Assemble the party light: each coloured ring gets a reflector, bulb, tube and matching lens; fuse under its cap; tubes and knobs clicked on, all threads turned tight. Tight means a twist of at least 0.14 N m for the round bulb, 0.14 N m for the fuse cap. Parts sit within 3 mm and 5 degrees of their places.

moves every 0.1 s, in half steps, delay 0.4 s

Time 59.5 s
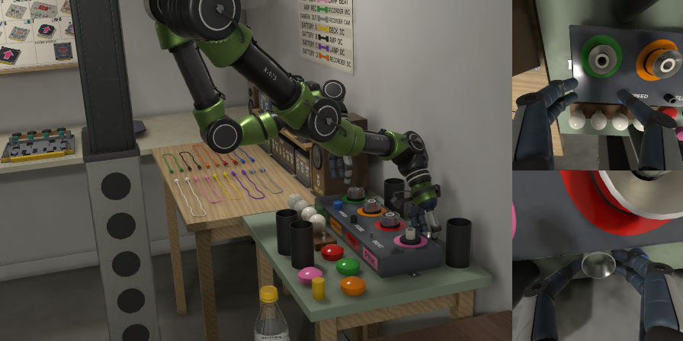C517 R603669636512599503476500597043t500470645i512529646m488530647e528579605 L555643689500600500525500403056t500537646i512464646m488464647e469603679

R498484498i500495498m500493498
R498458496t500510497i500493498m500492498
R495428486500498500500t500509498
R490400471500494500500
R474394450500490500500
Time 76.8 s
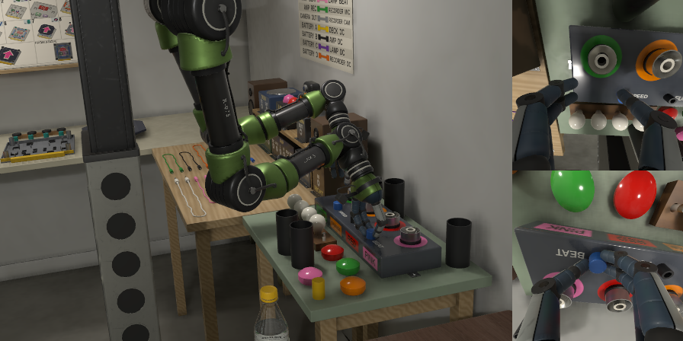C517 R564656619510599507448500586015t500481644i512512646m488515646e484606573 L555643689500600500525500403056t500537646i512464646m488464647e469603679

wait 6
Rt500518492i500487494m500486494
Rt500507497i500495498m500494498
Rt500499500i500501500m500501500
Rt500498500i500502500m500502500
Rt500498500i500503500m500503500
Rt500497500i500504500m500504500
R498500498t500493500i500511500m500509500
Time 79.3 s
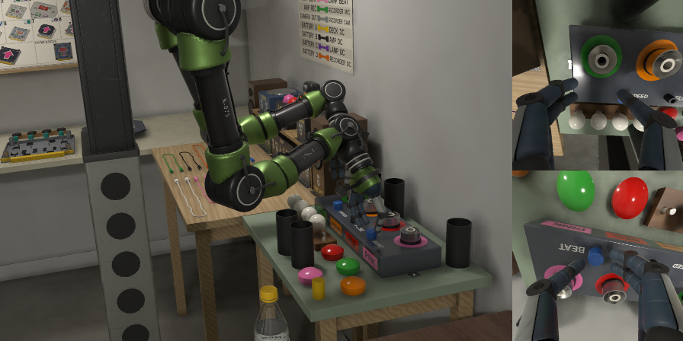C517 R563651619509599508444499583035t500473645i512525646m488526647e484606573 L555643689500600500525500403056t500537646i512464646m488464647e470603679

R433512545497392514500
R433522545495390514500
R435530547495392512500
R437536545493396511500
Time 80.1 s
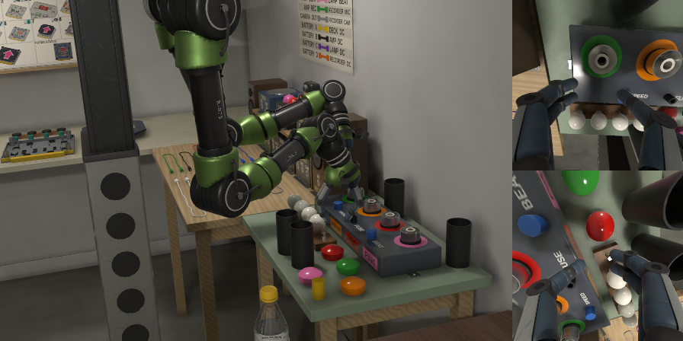C517 R543651633486599500402486487035t500473645i512525646m488526647e477607568 L555643689500600500525500403056t500537646i512464646m488464647e470603679

hold
hold
hold
hold
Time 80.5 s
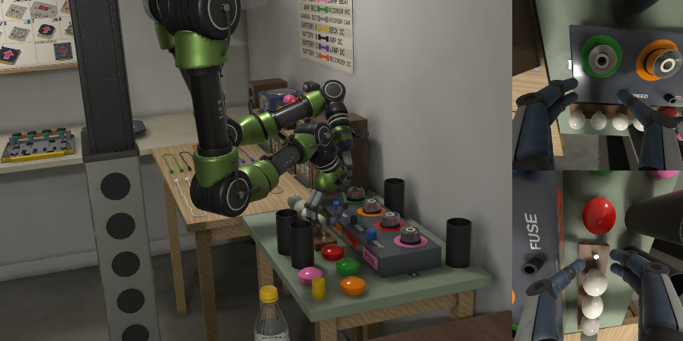C517 R537656638484598490414481452035t500473645i512525646m488526647e477607568 L555643689500600500525500403056t500537646i512464646m488464647e470603679

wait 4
Rt500502500i500498500m500497500
Rt500505500i500495500m500494500
hold
Rt500505500i500495500m500494500
Rt500505500i500495500m500495500
Rt500502499i500498499m500498499
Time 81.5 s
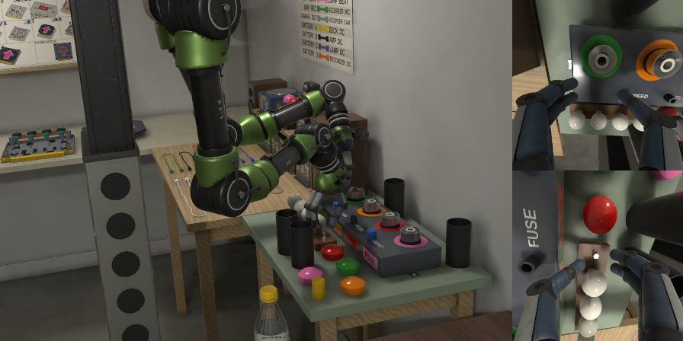C517 R537657638484598490415481451035t500474645i512525646m488525647e477607568 L555643689500600500525500403056t500537646i512464646m488464647e470603679

Rt500509497i500493498m500493497
Rt500501500i500499500m500498500
Rt500506498i500495499m500494499
Rt500509497i500493498m500492498
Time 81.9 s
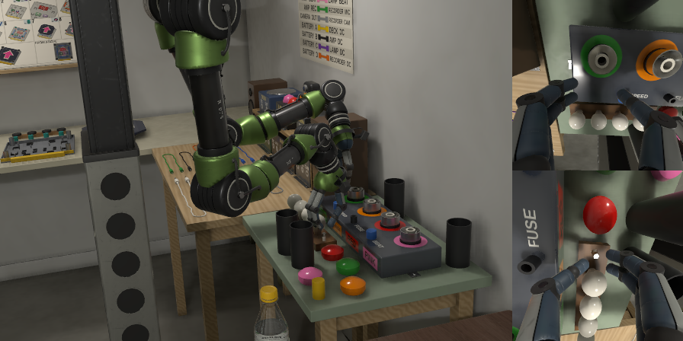C517 R537657638484598490415481451022t500480645i512520646m488519647e477607568 L555643689500600500525500403056t500537646i512464646m488464647e470603679

Rt500498501i500501501m500502501
R500510500
R502524500t500493503
R502536500
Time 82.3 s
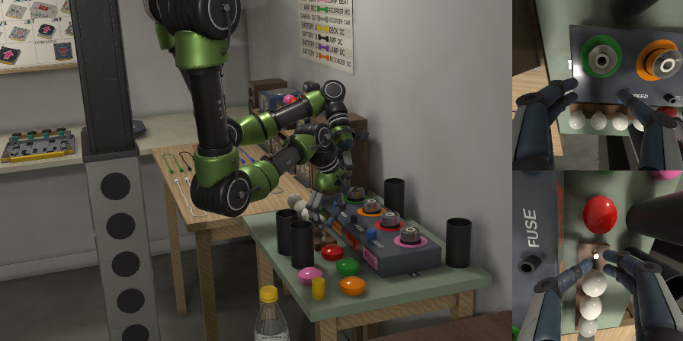C517 R537657638484598490415481451014t500484644i512516646m488514646e477607568 L555643689500600500525500403056t500537646i512464646m488464647e470603679

R500538500502500500500
R498528498m500501500
hold
hold
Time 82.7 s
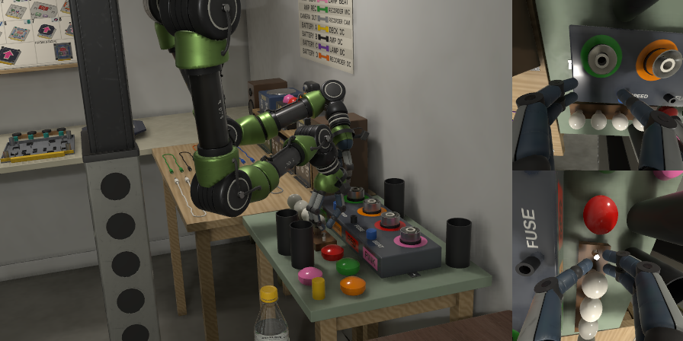C517 R537658638484598490415481451015t500483645i512516646m488515647e477607568 L555643689500600500525500403056t500537646i512464646m488464647e470603679

hold
hold
Rt500505500i500495500m500495500
hold
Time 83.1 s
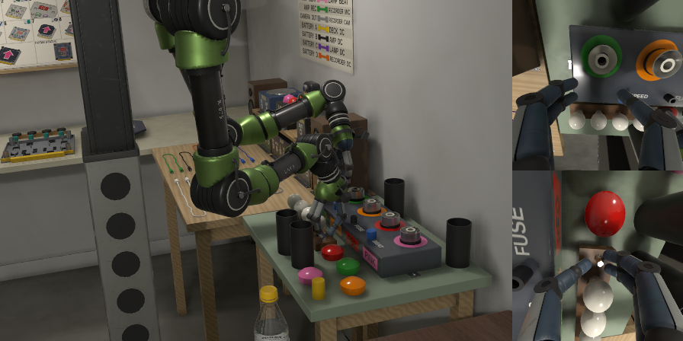C517 R537664638484598491415481451017t500483645i512516647m488516647e476607568 L555643689500600500525500403056t500537646i512464646m488464647e470603679

Ri500495500m500495500
Rt500505500i500495500m500494500
Rt500505500i500495500m500495500
Rt500505500i500495500m500494500
Rt500505500i500495500m500495500
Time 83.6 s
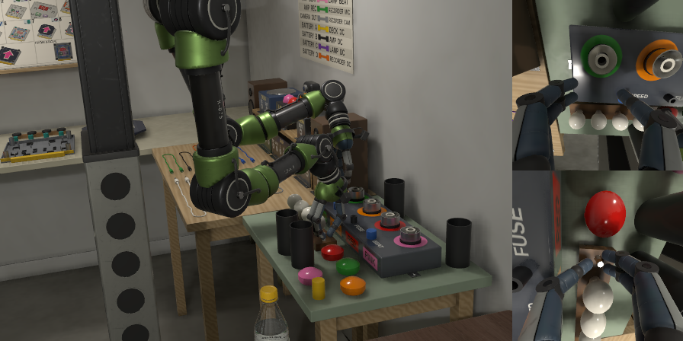C517 R537664638484598491415481450011t500486645i512514647m488514647e476607568 L555643689500600500525500403056t500537646i512464646m488464647e470603679

Rt500501499i500499499m500498499
R500490500
R500468500
R506440502
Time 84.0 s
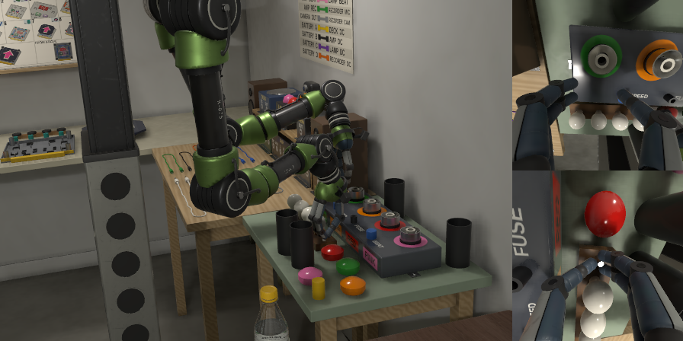C517 R537664638484598491415481450000t500491646i512508647m488508647e476607568 L555643689500600500525500403056t500537646i512464646m488464647e470603679

R527416508500504500500t500502500i500499500
R551408516500508500500
R578416528500512500500
R591438535498512502500
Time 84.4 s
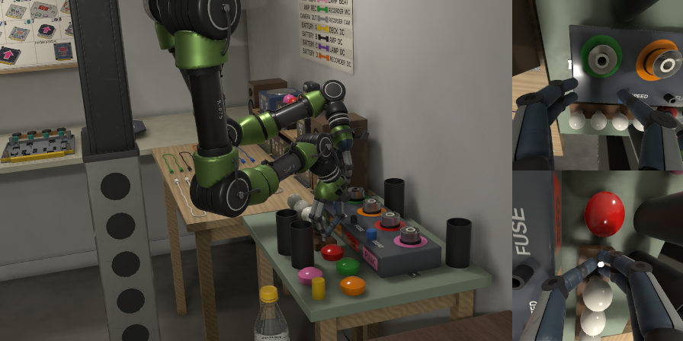C517 R537662638484598491415481450000t500491645i512508646m488507647e476607568 L555643689500600500525500403056t500537646i512464646m488464647e470603679

R587466533498512502500
R568486525498510500500
R539496513
hold
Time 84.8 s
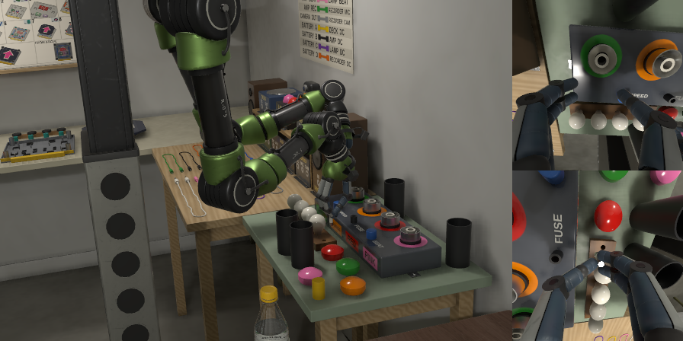C517 R544648641483598492413482454000t500492645i512508646m488507647e482606574 L554643689500600500525500403056t500537646i512464646m488464647e470603679

hold
hold
hold
hold
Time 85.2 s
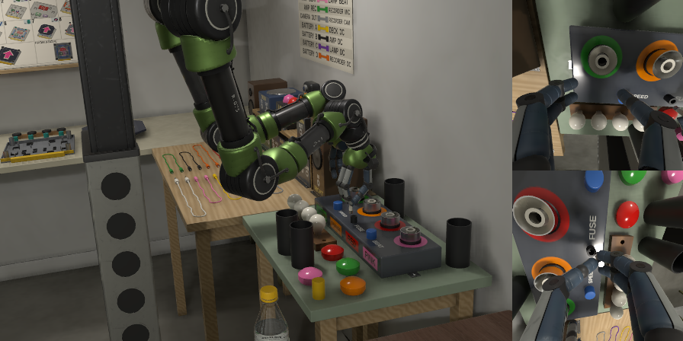C517 R557644646482598492411480459000t500492645i512508647m488507647e492603583 L555643689500600500525500403056t500537646i512464646m488464647e470603679

hold
R498500500
R498500500
hold
